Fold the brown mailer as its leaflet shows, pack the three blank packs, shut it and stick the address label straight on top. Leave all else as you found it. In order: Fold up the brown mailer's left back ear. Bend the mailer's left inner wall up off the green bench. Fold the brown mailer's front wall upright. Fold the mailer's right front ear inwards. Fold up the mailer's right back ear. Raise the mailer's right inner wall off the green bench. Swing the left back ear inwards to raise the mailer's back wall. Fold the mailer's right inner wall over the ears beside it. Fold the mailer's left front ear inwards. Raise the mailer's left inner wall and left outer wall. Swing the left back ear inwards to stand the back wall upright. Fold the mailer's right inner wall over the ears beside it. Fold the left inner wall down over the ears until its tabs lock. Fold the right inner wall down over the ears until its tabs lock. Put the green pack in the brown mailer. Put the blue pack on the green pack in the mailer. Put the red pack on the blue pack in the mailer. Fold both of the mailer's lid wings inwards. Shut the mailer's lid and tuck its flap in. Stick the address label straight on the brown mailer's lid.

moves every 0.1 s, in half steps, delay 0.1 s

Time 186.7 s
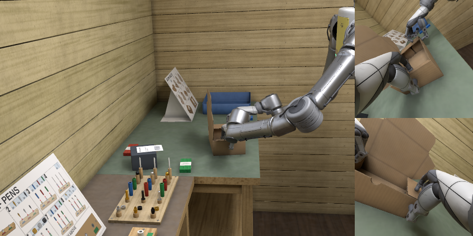C516 R566661768451587499413452512028t515520622i517581623m507547580r489543571e691625801 L552665713488597521513523404000t518459620i521437621m507449567r489454560e607602612

L504516499517500500500t502480492
L504512499522500502500t502480492
L504508499527498505500t502481493
L504506499531496508500t501481493i501515492
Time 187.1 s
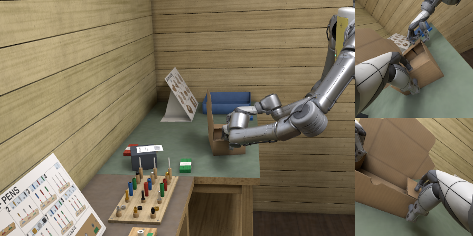C516 R565661768451587499413452512028t515520622i517581623m507547580r489543571e691625801 L552665713487594531512532406000t518459621i521437622m507450568r489454560e613607611

L503504501526496507500t501482493
L503500501t501484494
Lt501484494
Lt501485494i503516490
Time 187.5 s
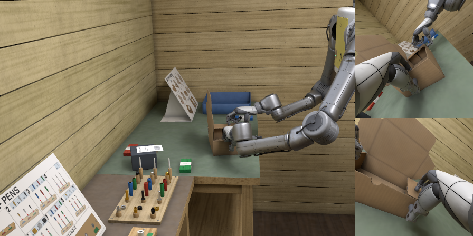C516 R565661768451587499413452512028t515520622i517581623m507547580r489543571e691625801 L553665712482588545512547413000t518459621i518434624m507451568r489454560e623615613

Ri501494502 L500502504t501485495
L501512504t501485495
L501518504499498498500t501484495i504517490
L500518506488500496500t501483495i504519489
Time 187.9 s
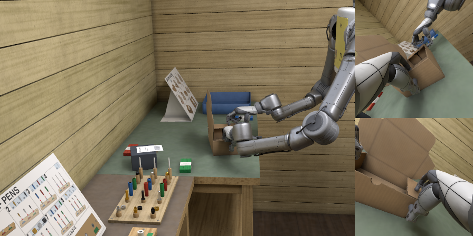C516 R565661768451587500413452512028t515520622i516581624m507547580r489543571e691625801 L553665712482587545512547413000t518458620i518434623m507451568r489454560e623616613

Ri501493501 L500518506476502492500t501481493
Ri501492500 L500520506473502491500t502482493
L500522506473502491500t502483493i500518490
Ri501491499 L500526506476502492500t501485493i499516491
